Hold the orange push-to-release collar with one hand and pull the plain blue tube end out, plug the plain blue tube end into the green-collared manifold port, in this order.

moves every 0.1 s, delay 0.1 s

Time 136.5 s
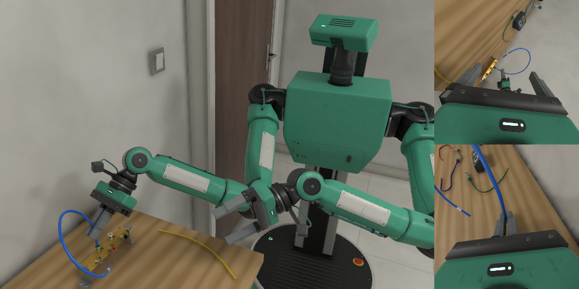C528 R423652412456565438419501559005e528657464 L502633402411534469475408469110e637648417

R501504501
R501506501
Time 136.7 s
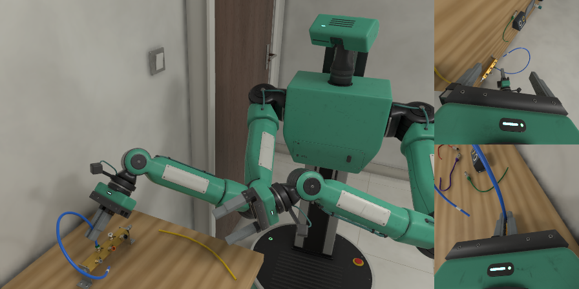C528 R423653412456565438419501559005e528658465 L502633402411534469475408469110e637648417

R501507501
R501509500
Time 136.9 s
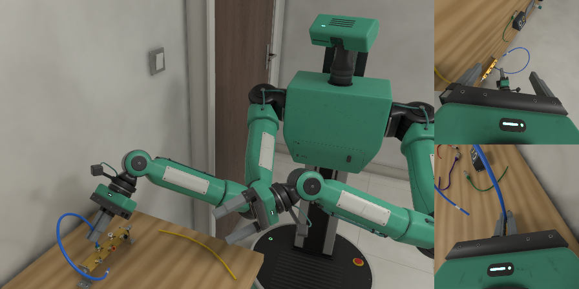C528 R423655412456565438419501559005e528659465 L502633402411534469475408469110e637648417

R501509500
R501510501
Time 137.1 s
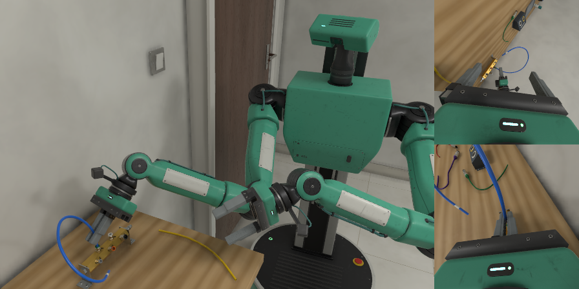C528 R423656412455564438419501559005e529660466 L502632402411534469475408469110e637648417

R501512500e502502501 L500499500
R500510500
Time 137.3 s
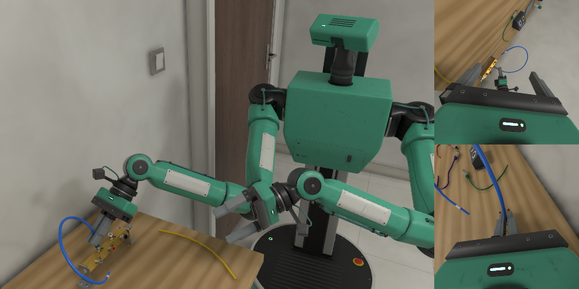C528 R423657412455564437419501559005e529660466 L502632402411534469476408469110e637648417

hold
R500505500
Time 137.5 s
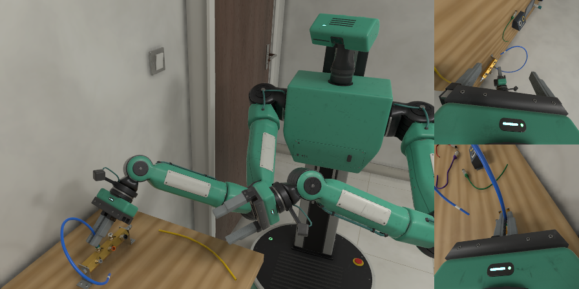C528 R423657412455563437419501559005e530660466 L502632402411534469476408469110e637648417

R501501500
R501499500
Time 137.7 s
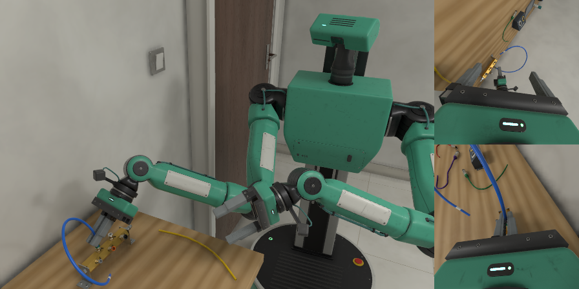C528 R423657412455564437419501559005e529660466 L502632402411534469476408469110e637648417

R501496500
hold
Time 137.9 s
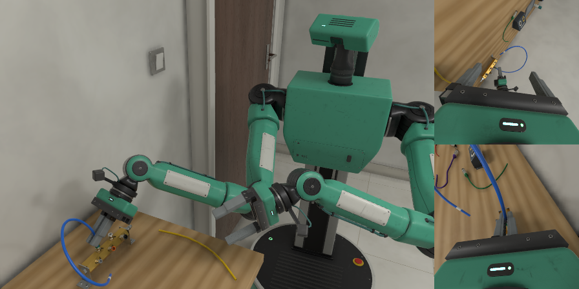C528 R423657412456565438419501559005e529660465 L502633402411534469475408469110e637648417

hold
hold
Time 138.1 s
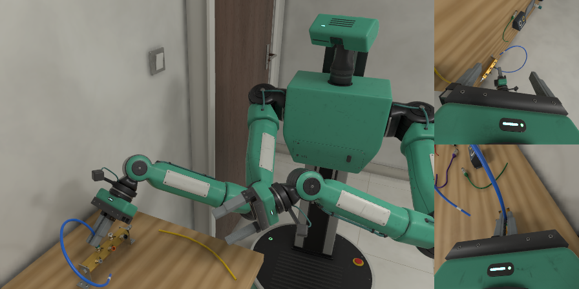C528 R423657412456565438419501559005e529660465 L501632402411534469475408469110e637648417

hold
hold
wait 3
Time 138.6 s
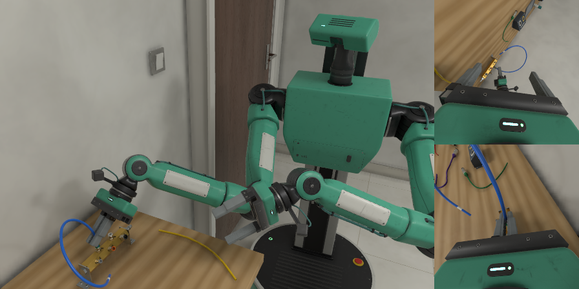C528 R423657412456565438419501559005e529659465 L502632402411534469475408469110e637648417

hold
hold
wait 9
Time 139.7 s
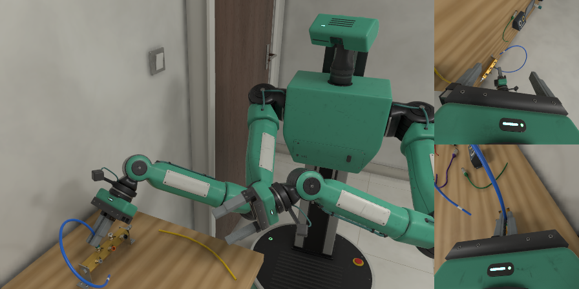C528 R423657412456565438419501559005e529659465 L501632402411534469475408469110e637648417

hold
hold
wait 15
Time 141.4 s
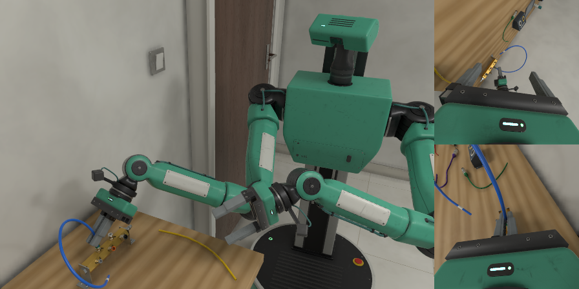C528 R423657412456565438419501559005e529659465 L501632402411534469475408469110e637648417

hold
hold
hold
R501496500
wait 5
R501497500500500500523
R501497501500500500530
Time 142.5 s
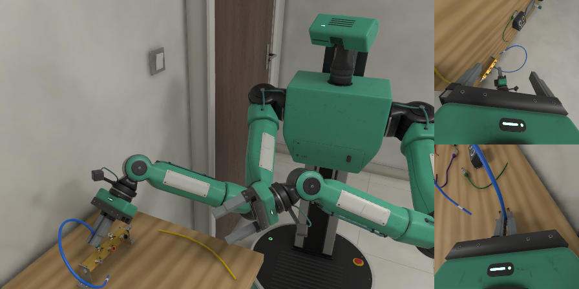C528 R423657412456565438419501559005e529659465 L501632402411534469475408469110e637648417

R504494504
R507491510500500500515
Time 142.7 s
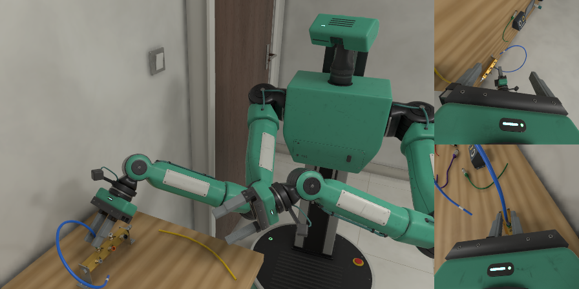C528 R423656412456565438419501559035e529659465 L502632402411534469475408469110e637648417

R513483516e501508504
R517476522499500500515e496514508
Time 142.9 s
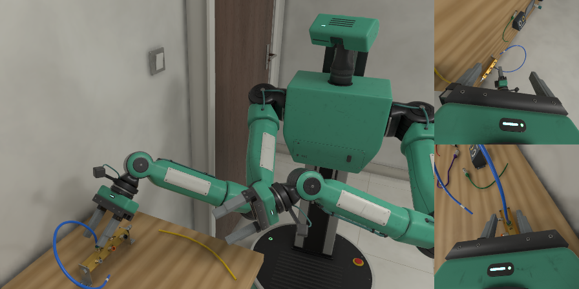C528 R425654415456565438419501559045e530660466 L502632402411534469475408469110e637648417

R518472525e498508504 L501499501
R518471524500500500520
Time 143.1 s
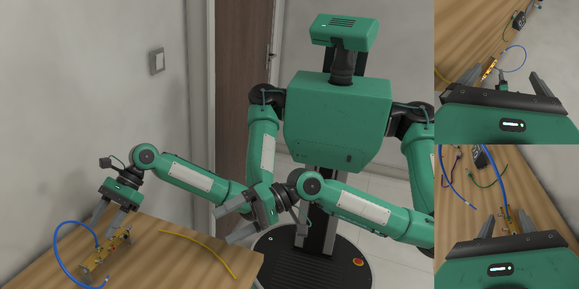C528 R428649420456565438420502559060e530663467 L502632402411534469475408469110e637648417

R516473520
R512479516500500500530
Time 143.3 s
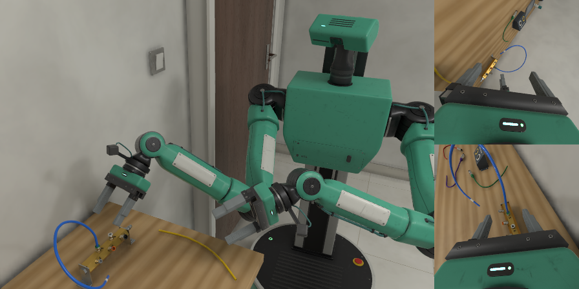C528 R432642425455564438419502559080e530661466 L502632402411534469475408469110e637648417

R508486511
R505491506
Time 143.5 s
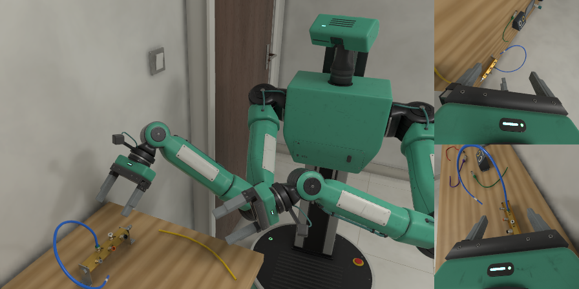C528 R434638428455564438419502559109e530660466 L502632402411534469475408469110e637648417

hold
R501498502
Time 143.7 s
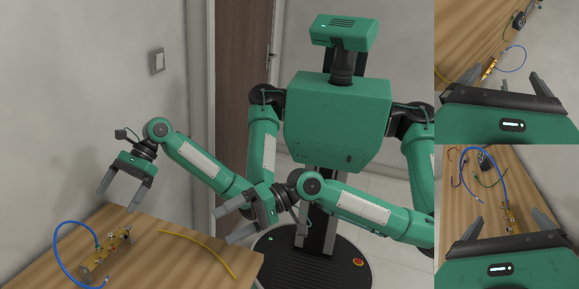C528 R435637429456564438419502559110e530660465 L502632402411534469475408469110e637648417

hold
hold
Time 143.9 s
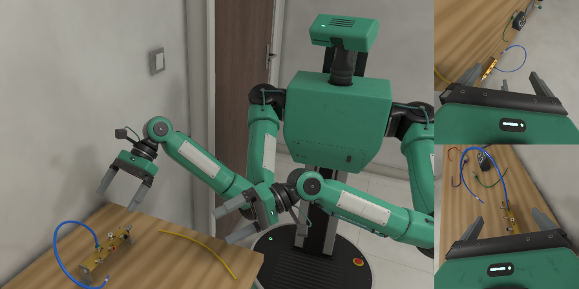C528 R435637429456564438419502559110e530660465 L502632402411534469475408469110e637648417

hold
hold
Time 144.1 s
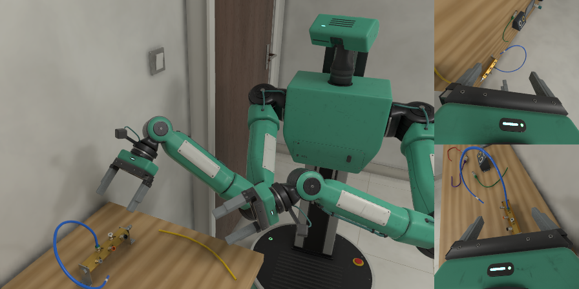C528 R435637429456564438419502559110e530660465 L502632402411534469475408469110e637648417

hold
hold
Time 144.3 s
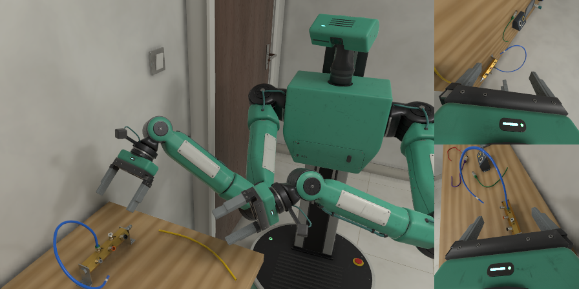C528 R435637429456565438419502559110e530660465 L502632402411534469475408469110e637648417

hold
hold
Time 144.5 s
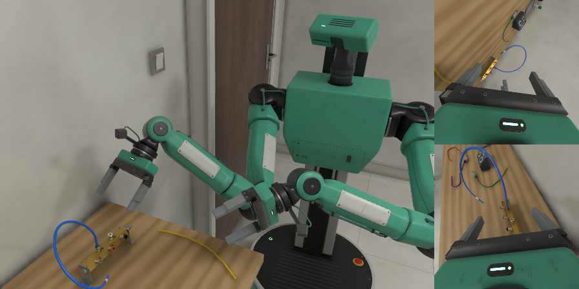C528 R435637429456565438419502559110e530660465 L502632402411534469475408469110e637648417

hold
hold
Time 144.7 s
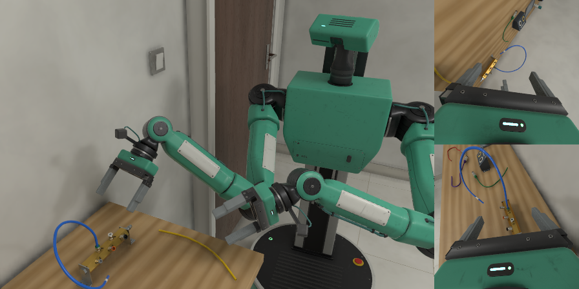C528 R435637429456564438419502559110e530660465 L502632402411534469475408469110e637648417

done
